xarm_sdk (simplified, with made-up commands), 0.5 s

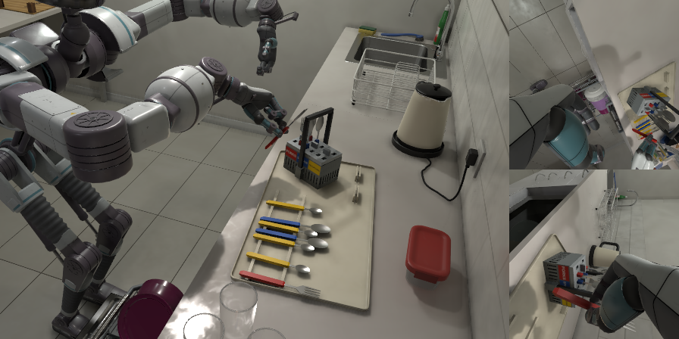R 749 73 1078, 80 -28 -54, 32 95 -1, 0, tips 22 44 153, 24 73 155, 9 55 80. L 588 413 1139, 16 -99 0, -1 0 100, 29, tips 22 -34 153, 30 -82 155, 6 -83 154. Base. Camera 1009 -1040 1699, -23 80 -56, 94 32 7
right.set_servo_cartesian([749.3, 72.7, 1078.1, -178.8, 57.6, 162.1])
right.set_gripper_position(0)
right.move_thumb(21.9, 43.9, 153.3)
right.move_index(24.3, 72.9, 155.0)
right.move_middle(8.8, 55.3, 80.4)
left.set_servo_cartesian([587.9, 412.6, 1138.8, 89.8, -0.3, 9.1])
left.set_gripper_position(204)
left.move_thumb(21.5, -33.5, 152.9)
left.move_index(29.8, -82.5, 154.8)
left.move_middle(6.0, -82.5, 154.4)
base.move(0.0, 0.0, 0.0)

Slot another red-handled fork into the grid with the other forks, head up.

right.set_servo_cartesian([758.3, 187.0, 1099.7, -192.2, 77.9, 143.8])
right.move_thumb(22.8, 50.5, 151.1)
right.move_index(25.2, 66.4, 153.2)
right.move_middle(8.8, 55.3, 79.8)
left.set_servo_cartesian([588.0, 412.8, 1139.3, 89.8, -0.4, 9.2])
left.set_gripper_position(205)
left.move_thumb(21.7, -33.7, 153.0)
left.move_index(29.7, -82.0, 154.9)
left.move_middle(6.0, -82.1, 154.3)
